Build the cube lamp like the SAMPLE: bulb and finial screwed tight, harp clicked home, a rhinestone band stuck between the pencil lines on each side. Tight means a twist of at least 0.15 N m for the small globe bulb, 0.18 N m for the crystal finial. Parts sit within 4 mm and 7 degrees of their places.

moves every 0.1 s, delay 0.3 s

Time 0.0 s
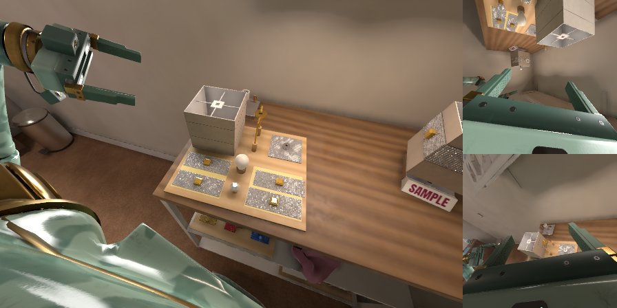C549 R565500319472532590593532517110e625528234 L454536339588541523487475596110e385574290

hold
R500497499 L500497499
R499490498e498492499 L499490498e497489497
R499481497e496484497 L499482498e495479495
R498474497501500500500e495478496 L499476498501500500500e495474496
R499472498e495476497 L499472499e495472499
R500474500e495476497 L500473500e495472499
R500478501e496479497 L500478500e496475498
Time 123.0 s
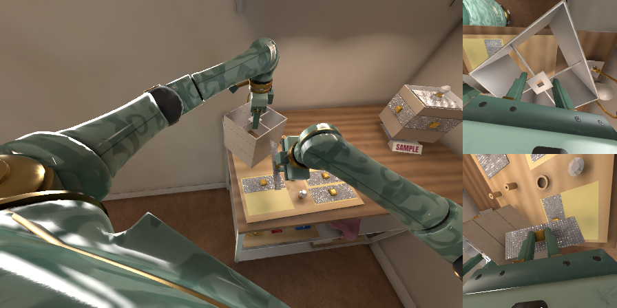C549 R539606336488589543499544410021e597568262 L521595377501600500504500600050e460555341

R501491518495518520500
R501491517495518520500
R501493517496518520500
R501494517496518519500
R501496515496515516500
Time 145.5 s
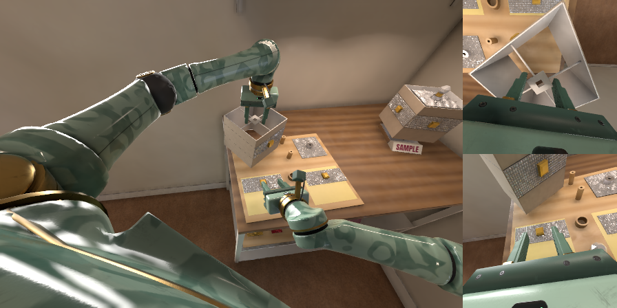C549 R534620326485557580598500519046e606570253 L521595376500600503400500504050e457548343

R493520514500502500500 L499499499500472499500
R495518512 L500499499499464499500
R497515510 L500498499499459499500
R498513508 L500498499499456499500
R499509507500500500460 L500499499500456499500
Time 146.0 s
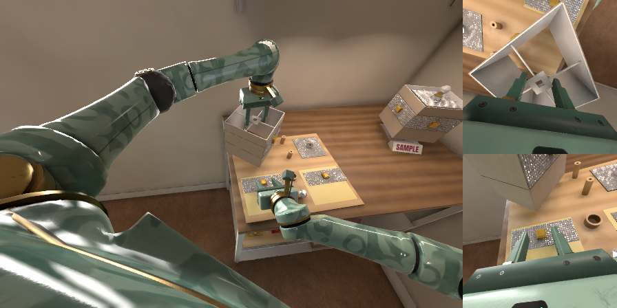C549 R531629333487557581599500516046e599574256 L521595376500600502405501469050e457547343

R500505504500500499460 L500499499500456499500
R501502501500500499469 L500498499499459499500
L500499500499465499500
L500499501500473499500
L500499500500482500500
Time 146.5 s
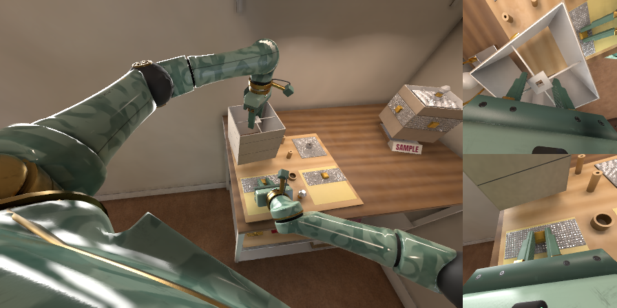C549 R530634337487557581599500516021e595576258 L521595376501600501458501409050e457543344

L500499499500490500500
L500499499500495500500
hold
hold
hold
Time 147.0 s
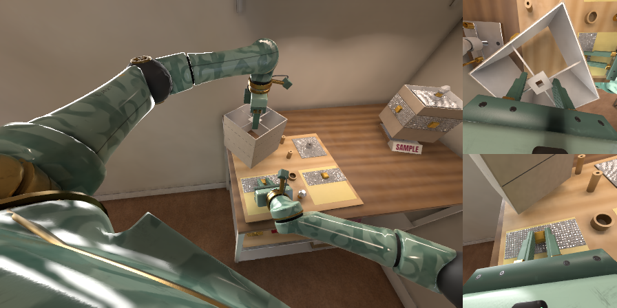C549 R530634337487557581599500516021e595576258 L522595376502600500495500400050e456541344

R500490499499501501500
R501480497499503502500
R503476492497508507500
R505482486495512512500
R507486482493516515500
R509490482492519517500
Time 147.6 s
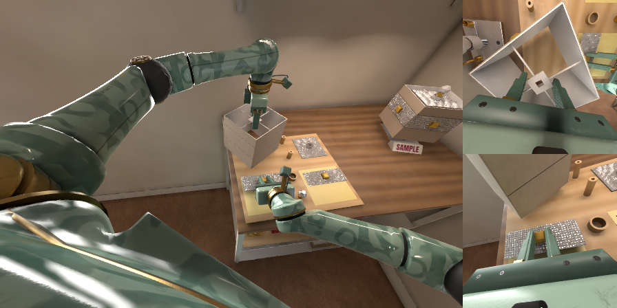C549 R530629336488558581599502513021e596575258 L522595376502600500496500400050e456541344

R508491485491520518500
R507490489491520519500
R506490494492520519500
R506491498492520518500
R505491502491520518500
